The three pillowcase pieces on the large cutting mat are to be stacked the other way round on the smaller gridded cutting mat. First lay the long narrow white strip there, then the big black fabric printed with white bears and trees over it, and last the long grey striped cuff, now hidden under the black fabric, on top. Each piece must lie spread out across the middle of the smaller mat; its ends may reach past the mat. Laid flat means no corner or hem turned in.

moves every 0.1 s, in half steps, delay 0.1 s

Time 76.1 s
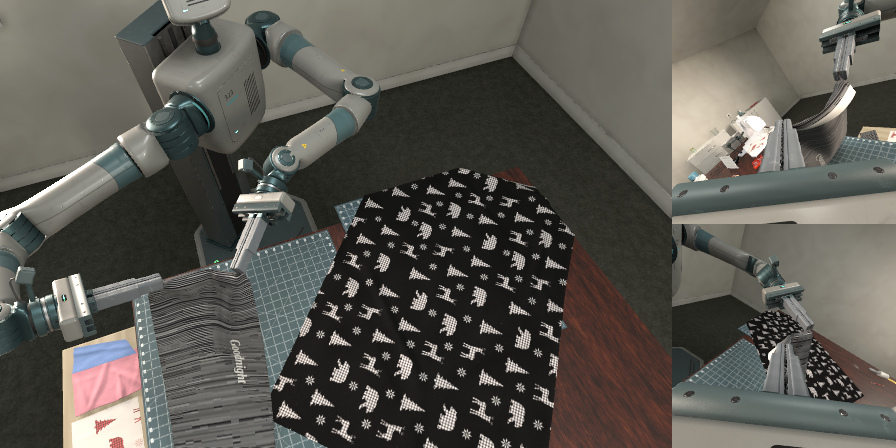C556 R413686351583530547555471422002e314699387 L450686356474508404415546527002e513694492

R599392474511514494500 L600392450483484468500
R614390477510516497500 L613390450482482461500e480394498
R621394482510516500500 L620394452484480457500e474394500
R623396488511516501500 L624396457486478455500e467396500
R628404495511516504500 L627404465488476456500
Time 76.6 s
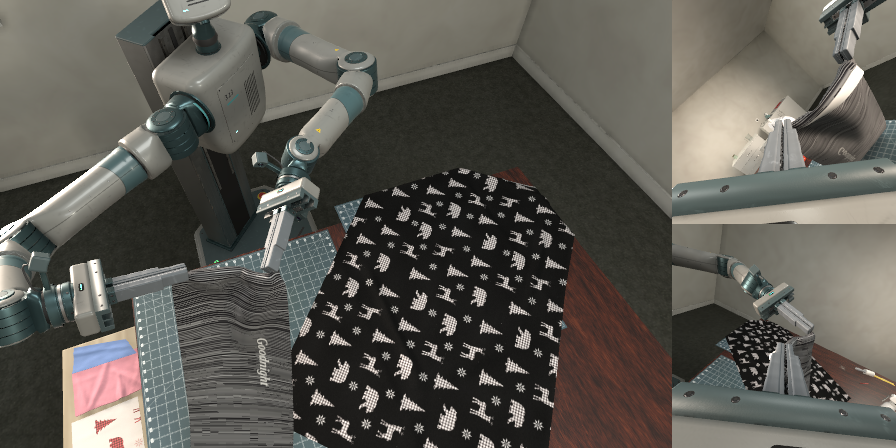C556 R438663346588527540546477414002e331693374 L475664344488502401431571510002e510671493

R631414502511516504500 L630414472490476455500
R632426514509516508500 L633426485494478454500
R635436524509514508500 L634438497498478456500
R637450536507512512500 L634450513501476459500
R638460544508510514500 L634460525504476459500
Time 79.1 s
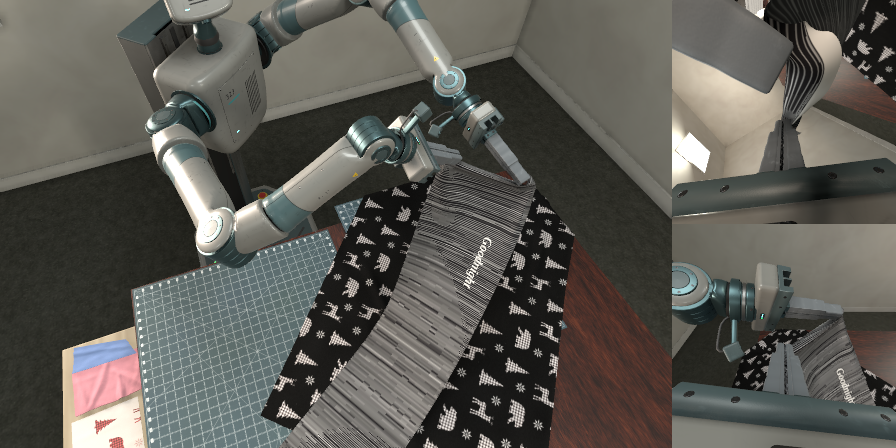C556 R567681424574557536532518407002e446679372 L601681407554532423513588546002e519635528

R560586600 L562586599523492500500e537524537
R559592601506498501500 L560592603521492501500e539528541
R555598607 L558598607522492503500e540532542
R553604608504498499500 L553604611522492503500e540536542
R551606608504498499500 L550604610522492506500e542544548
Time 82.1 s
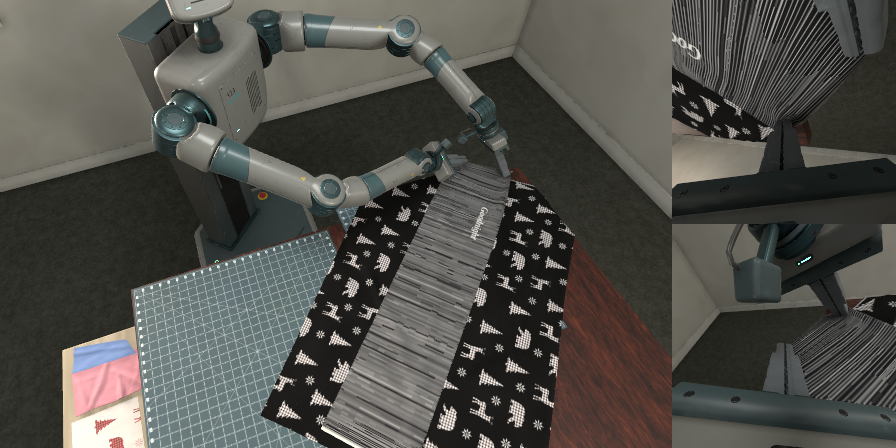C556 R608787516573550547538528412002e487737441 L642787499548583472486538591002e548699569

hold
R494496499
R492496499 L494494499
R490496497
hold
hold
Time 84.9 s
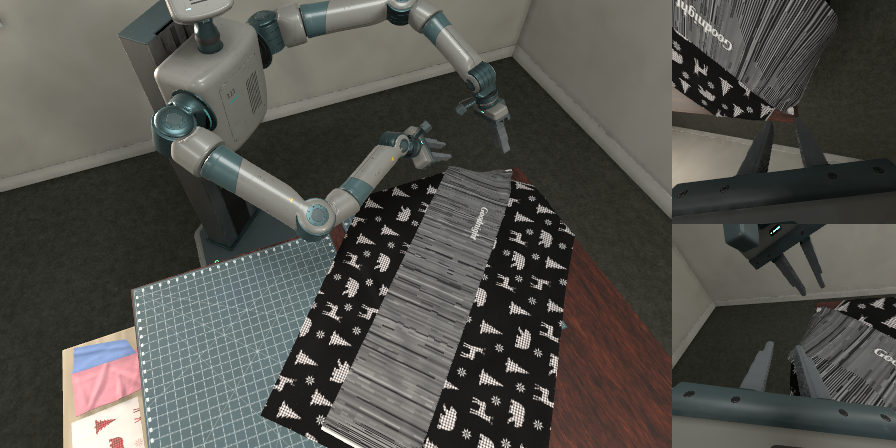C556 R582764506571559539530524408036e480732415 L633762511543587476468539586036e546679586

R376450474483510518500 L461448571494470525500
R374452474483510518500e497448464 L462448572494468525500
R372452475482510519500 L461448571494468525500
R372452473482510519500 L461448571494466525500
R372452475483510521500 L461446571492466526500e484472538
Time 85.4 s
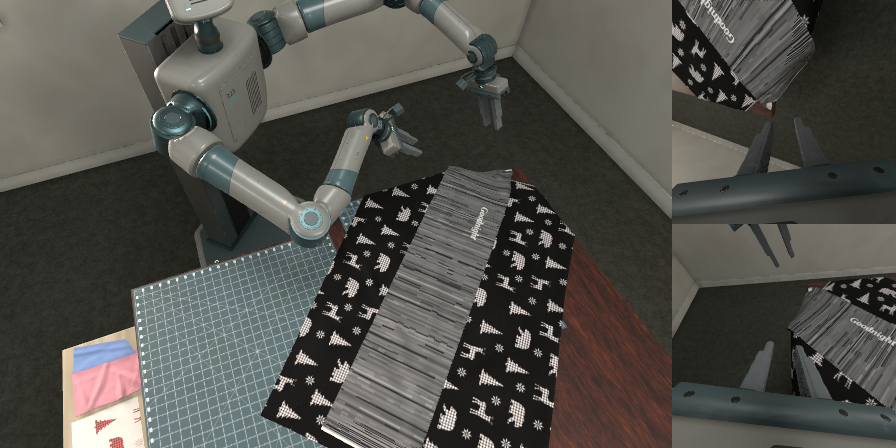C556 R556753501566571525520515403036e478722407 L625751527532593480442535573036e542672598

R372452475483512521500 L461448571492468526500
R371450474482512522500 L461448571494468525500
R376452474482512519500 L463450567494470525500
R412466482485508514500 L473464546496478518500
R454484490
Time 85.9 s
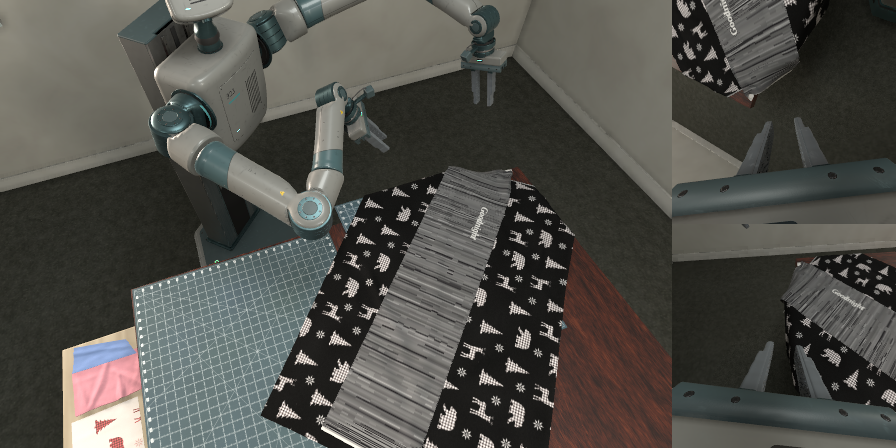C556 R529743495558581510510505401036e481709407 L617741542519596481421526555036e538668608

hold
R496500498500500503500
L496498498
hold
hold
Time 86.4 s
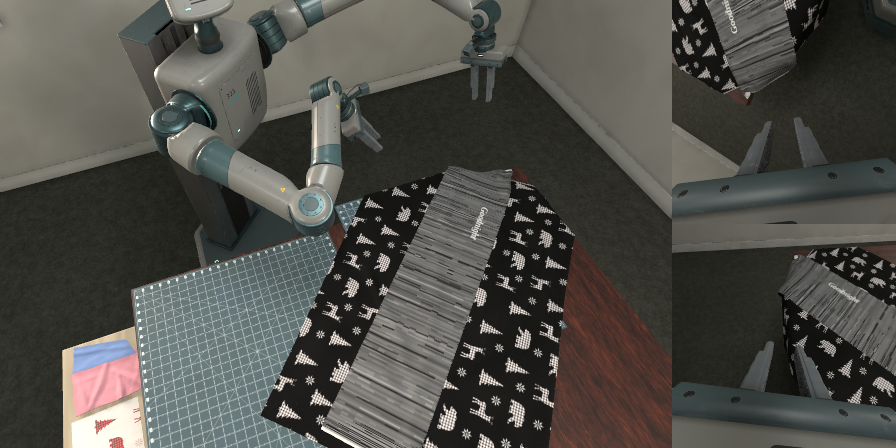C556 R529743495557582510510505401036e481708407 L617741542518597481420526555036e538667608

hold
hold
hold
hold
hold
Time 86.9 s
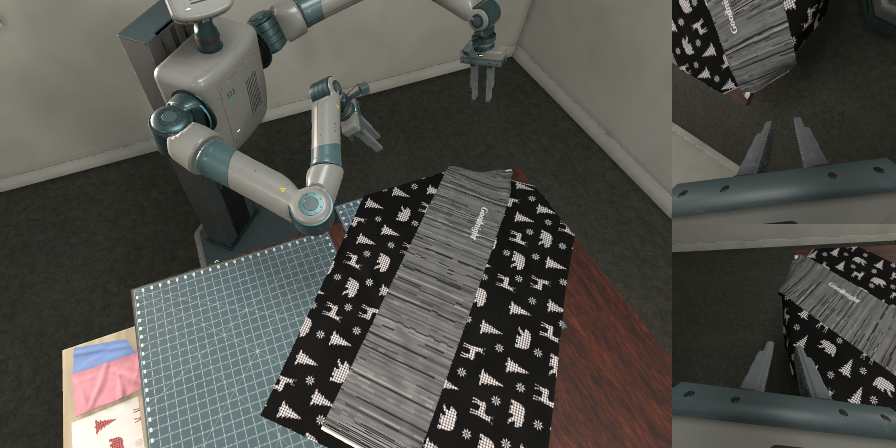C556 R529743495557582510510505401036e481708407 L617741542518597481420526555036e538667608

hold
hold
hold
hold
hold
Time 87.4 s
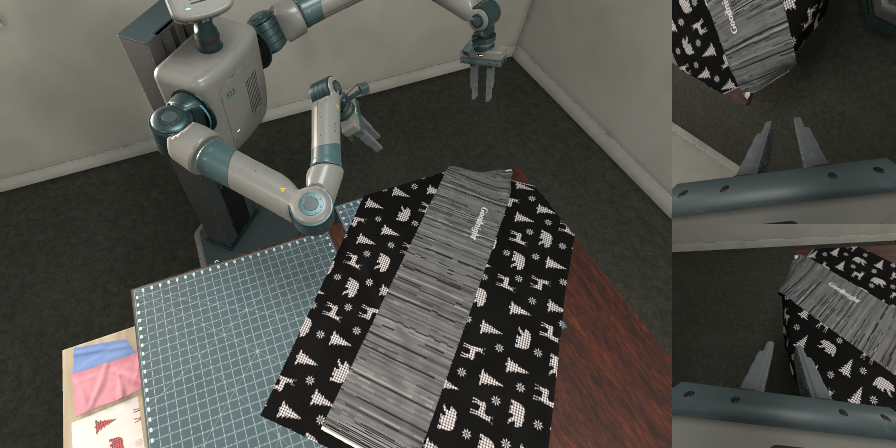C556 R529743495557582510510505401036e481708407 L617741542518597481420526555036e538667608

done
